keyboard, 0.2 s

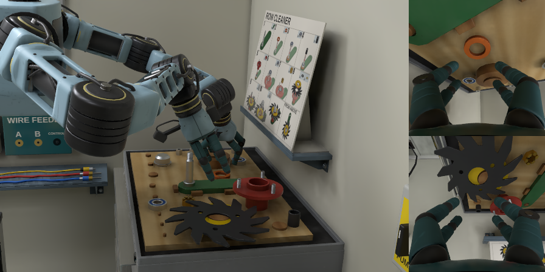R 35 386 1026, 42 91 8, -20 0 98, 56, tips 18 -36 131, 19 36 131, -19 36 131, -19 -36 131. L 71 484 1371, 11 90 43, -96 0 26, 59, tips 19 37 131, 19 -38 131, -19 -37 131, -19 38 131. Base. Camera 563, 1 30 95, 100 -4 0

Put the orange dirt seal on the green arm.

L> f17 w1
